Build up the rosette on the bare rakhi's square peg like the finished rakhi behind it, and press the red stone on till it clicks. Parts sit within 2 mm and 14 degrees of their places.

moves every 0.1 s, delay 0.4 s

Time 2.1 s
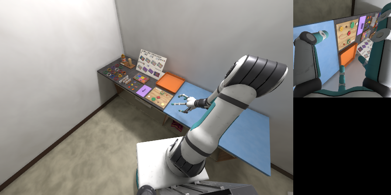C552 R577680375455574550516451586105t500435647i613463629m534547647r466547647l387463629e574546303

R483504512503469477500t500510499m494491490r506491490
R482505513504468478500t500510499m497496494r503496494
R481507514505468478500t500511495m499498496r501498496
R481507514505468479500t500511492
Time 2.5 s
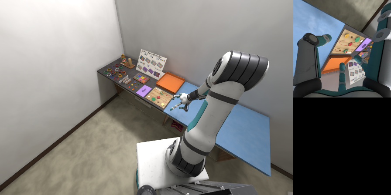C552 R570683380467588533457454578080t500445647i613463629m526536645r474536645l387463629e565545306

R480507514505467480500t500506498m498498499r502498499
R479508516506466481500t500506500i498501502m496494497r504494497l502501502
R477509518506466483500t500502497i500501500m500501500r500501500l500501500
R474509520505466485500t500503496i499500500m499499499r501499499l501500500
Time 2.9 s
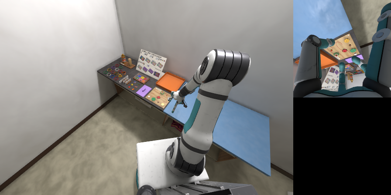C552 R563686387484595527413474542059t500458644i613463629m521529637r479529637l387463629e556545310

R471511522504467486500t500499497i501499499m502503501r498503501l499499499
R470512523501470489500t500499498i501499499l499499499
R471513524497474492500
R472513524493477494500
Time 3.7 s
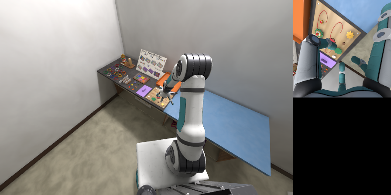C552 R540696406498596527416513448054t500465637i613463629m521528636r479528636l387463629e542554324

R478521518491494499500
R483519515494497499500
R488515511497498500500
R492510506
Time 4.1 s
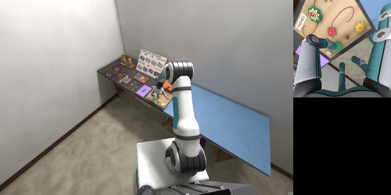C552 R527704416499600508431505427055t500464637i613463629m521529636r479529636l387463629e536568336

R496506503
R499502501
hold
R501499499
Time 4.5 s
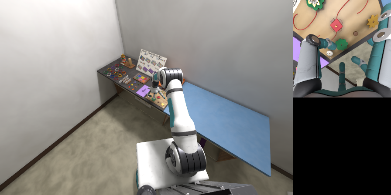C552 R521712422500600499435500424055t500464637i613463629m521529636r479529636l387463629e531583344

hold
R501499499500499500500
hold
hold
hold
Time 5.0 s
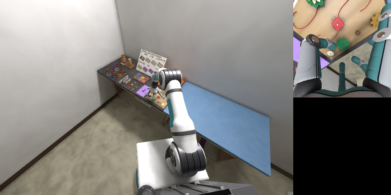C552 R520713423500600500435500424055t500464637i613463629m521529636r479529636l387463629e530585345

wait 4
R501498499
hold
hold
hold
R502504498
R502510498
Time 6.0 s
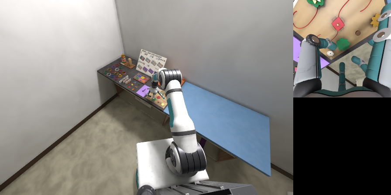C552 R520713423500600500436500423055t500464637i613463629m521529636r479529636l387463629e530585345

R502517498
R503523497501500500500
R503523498
R502518498
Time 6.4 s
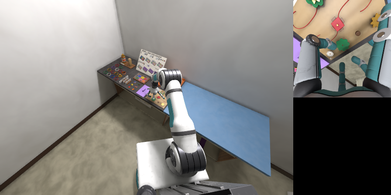C552 R520714422500600500436500423055t500464637i613463629m521529636r479529636l387463629e530585345

R501512499
R500508499
hold
hold
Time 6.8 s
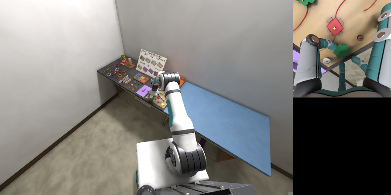C552 R521725422500600500436500423055t500464637i613463629m521529636r479529636l387463629e530592347

R501499499t500502498m499498498r501498498
Rt500506496m497496497r503496497
Rt500509497m495493497r505493497
Rt500508499
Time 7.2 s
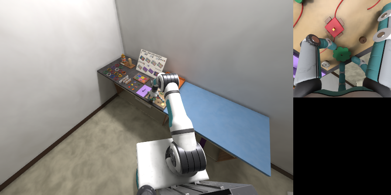C552 R520727422500600500436500423055t500464637i613463629m521529636r479529636l387463629e530594348

Rt500498501i499501501m499499498r501499498l502501501
Rt500500497i494502505m499499497r501498497l506502505
Rm499499498r501499498l506502505
Ri494502505m499498499r501498499l506502505
Ri494502505l506502505
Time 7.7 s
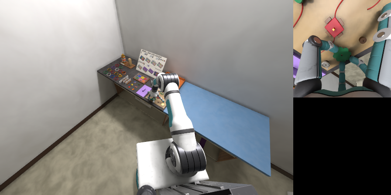C552 R520727422500600500436500423042t500472635i612463629m517524634r483524634l388463629e530594348

Ri494502505l506502504
Ri494502504l506502504
R501498499i494502504l506502504
R501493499i495502503l505502503
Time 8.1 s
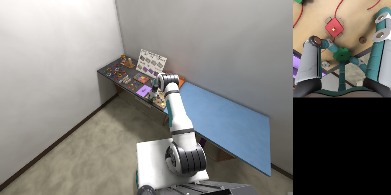C552 R520727422500600500436500423043t500470632i606465635m517524632r483524632l394465635e530594348

R501486499500501500500i495502503l505502503
R504474500500507500500
R508466502500514500500t500502499i496501502l503501502
R519472509500517500500
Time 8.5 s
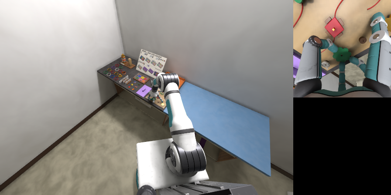C552 R520727422500600500436500423043t500470632i600468639m517523632r483523632l401468639e530594348

R529485513500516500500
R530495514500514501500
R524499511500511501500
R516500507500506500500
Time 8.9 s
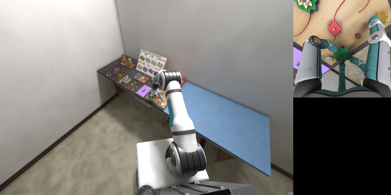C552 R522717422500600501428501431043t500470632i595469642m517523632r483523632l405469642e531587346

R510499504500503499500
hold
hold
hold
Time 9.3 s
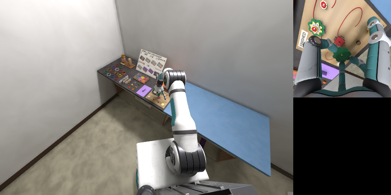C552 R533714428499600500415500448043t500469632i593470643m517523632r483523632l407470643e537588347

hold
hold
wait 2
R501506500t500502500m499498498r502497498
R501513500
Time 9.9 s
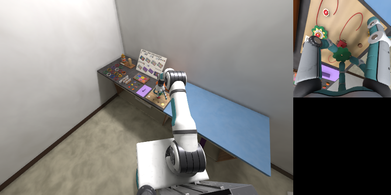C552 R536714429500600500413501450043t500469632i593470643m517523632r483523632l407470643e539590347

R501517500
R500519499
R500515499
R501510499
R501505499
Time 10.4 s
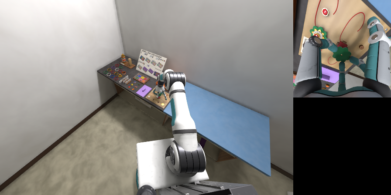C552 R536717430500600500413501450043t500469633i593470643m517523631r483523632l407470643e539592348

R501504499
R500503499
R500502499
hold
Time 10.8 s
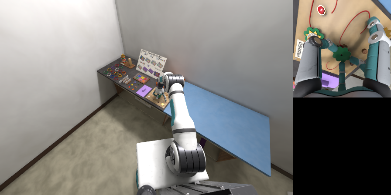C552 R536724430500600500413500450043t500469634i593470643m517523631r483523632l407470643e538597349

hold
hold
R501501499
R501503499
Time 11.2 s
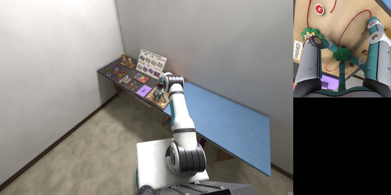C552 R536725430500600500413501450043t500469634i593470643m517523631r483523632l407470643e538598350

R501503499
R501502499t500502499m499499500r501499499
Rt500501500
R500500499t500500501m500501500r499500500
Rt500499500r499501500
Rt500499500m501501500
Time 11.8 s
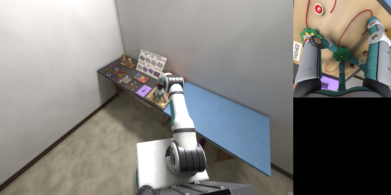C552 R536727430500600500413501450043t500469634i593470643m517523631r483523632l407470643e538599350

R501499499t500497502i507498496m503503503r498504503l493498496
Rt500498501i512496492m503504504r498504504l488496492
Ri513496491l487496491
Ri511497492l489496492
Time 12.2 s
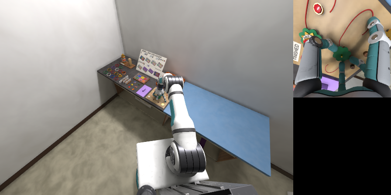C552 R536727430500600500413501450043t500469634i593470643m517523631r482523632l407470643e538600350

Ri508498494l492497494
Ri506498495l494498495
Rt500499500
Rt500499501
